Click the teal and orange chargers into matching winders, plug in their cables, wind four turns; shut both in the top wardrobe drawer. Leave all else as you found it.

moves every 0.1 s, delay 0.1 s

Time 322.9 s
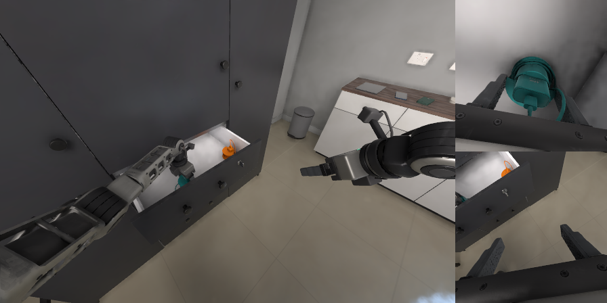C542 R564582319479579558594500534094e631530243 L457651361501600505578502438078e437583290 E506542

L501504501497500504500e511492508
Le504498502
L499505499
hold
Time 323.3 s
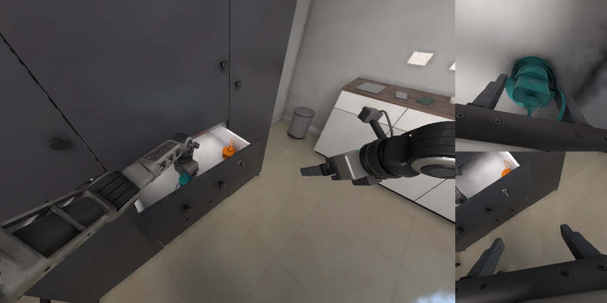C542 R564582319479579558594500534094e631530244 L457650362494600499578504437078e442578295 E506542

L499505499500499500500
L499504499501493500500
L499504498502485500500e493502497
L499504498503481499500
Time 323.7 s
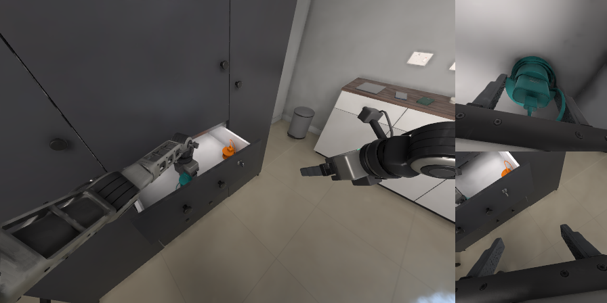C542 R564582319479579558594500534094e631530243 L457650362494600500582505443078e442578295 E506542

L499504498503481499500
L499503498502480499500
L499503498502480499500
L499503498503480498500e491503496
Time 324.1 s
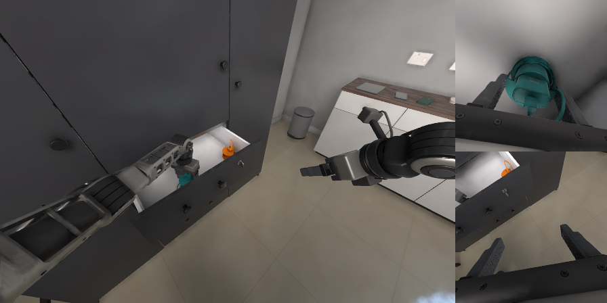C542 R564582319479579558594500534094e631530243 L457650362495600502594506466078e439580293 E506542

L499502498503480498500
L499502499503481498500
L499502499502481498500
L499502499501480498500
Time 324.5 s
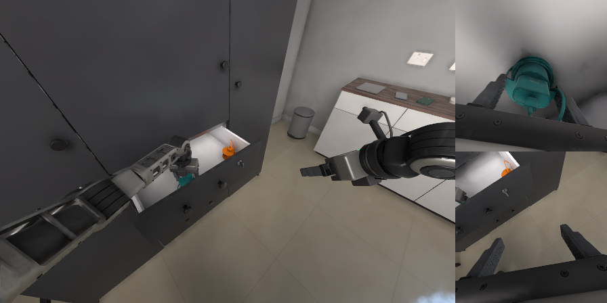C542 R564582319479579558594500534094e631530243 L457651361497600505600504497078e436581292 E506542

L500502499500480498500
L500502499500481498500
L500502499500481498500
L500501500500481498500
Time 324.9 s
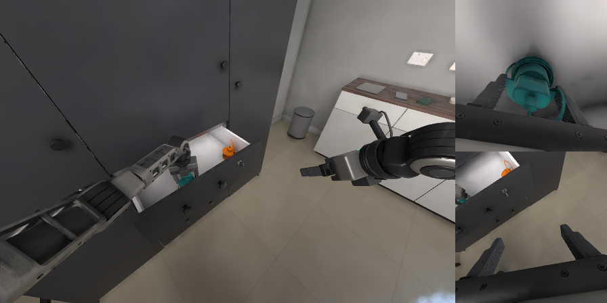C542 R564582319479579558594500534094e631530243 L457651361498600505596501526078e436582291 E506542

L500501500500480498500
L500502500500480498500e497500500
L500501500500482498500
L499501500500488499500
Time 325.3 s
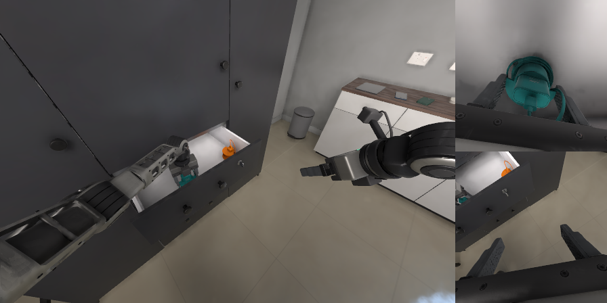C542 R564582319479579558594500534094e631529244 L457650361500600504585498553078e436582291 E506542

hold
hold
hold
hold
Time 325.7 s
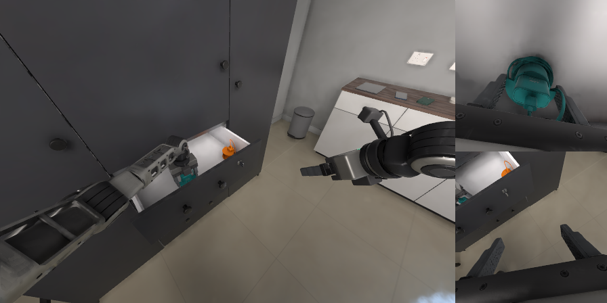C542 R564582319479579558594500534094e631530243 L457650361500600504581497559078e436582291 E506542

L500502500500492499500
L500502500500484498500
L500502500499480498500
L500502500499480498500
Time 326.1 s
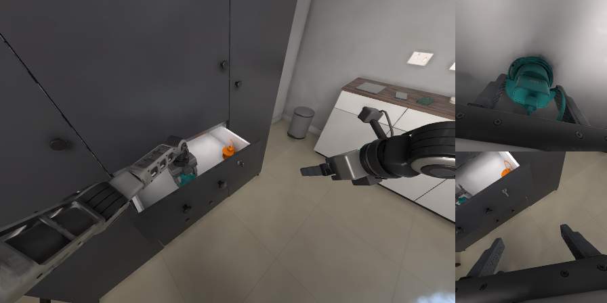C542 R564582319479579558594500534094e631530243 L457650361502600504571496571078e436582291 E506542

L500502500500480499500
L500502500500480499500
L500502500500480498500e498499500
L500502499499480498500
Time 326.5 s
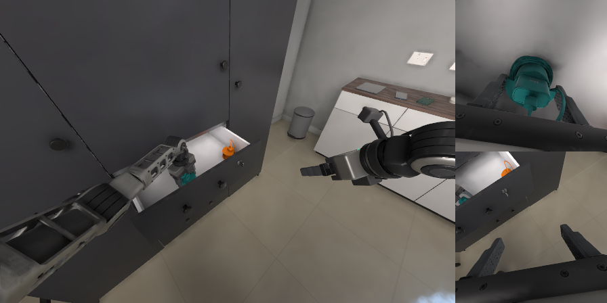C542 R564582319479579558594500534094e631530243 L457650361503600505550495586078e436583290 E506542

L500502499499480498500
L500502499500480498500
L500502500500480498500
L500502500499480498500
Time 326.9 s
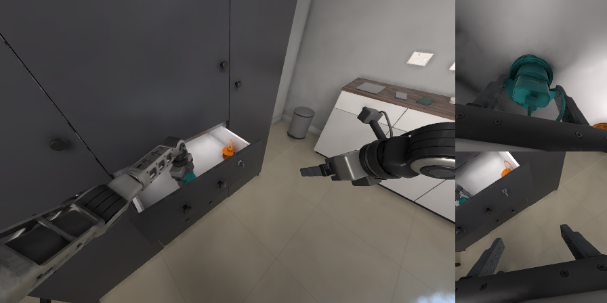C542 R564582319479579558594500534094e631530243 L457651361504600505522494597078e435583290 E506542

L500502500499480498500
L500502499500481498500
L500502499500488499500
hold
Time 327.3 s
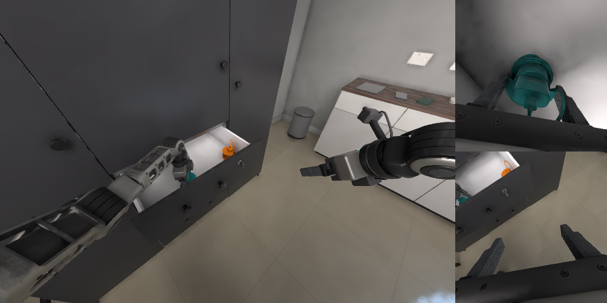C542 R564582319479579558594500534094e631530243 L457651361506600507491494599078e435584289 E506542

hold
L500502499500492499500
L500502499499484498500
L500502499499481498500
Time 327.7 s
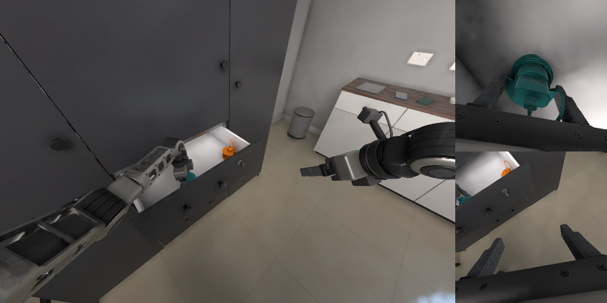C542 R564582319479579558594500534094e631530243 L457651361506600507482494598078e435585288 E506542

L501502499499481498500e496501499
L500502499499481498500
L500502499499482498500
L500502499499482498500
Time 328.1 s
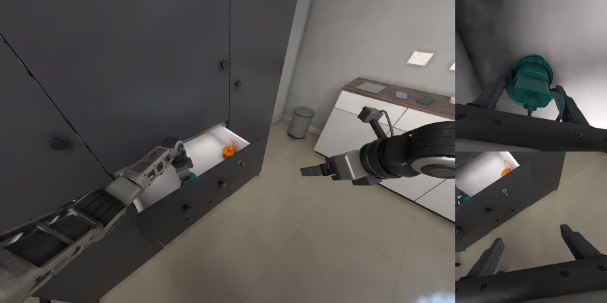C542 R564582319479579558594500534094e631530243 L457650361507599509455495589078e434585288 E506542

L500502499499482498500
L500502498499488498500
L500502498
hold
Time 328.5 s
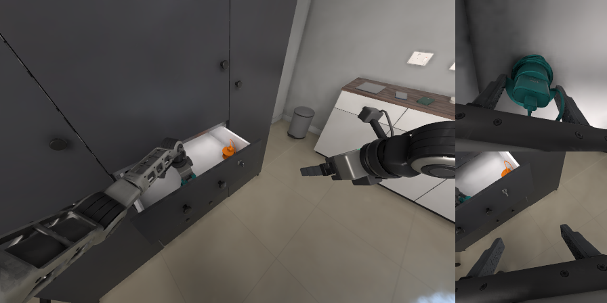C542 R564582319479579558594500534094e631529243 L457650361507599510439497579078e434586287 E506542

hold
L504502501499501500500
L508502503498502501500
L512502505498503500500
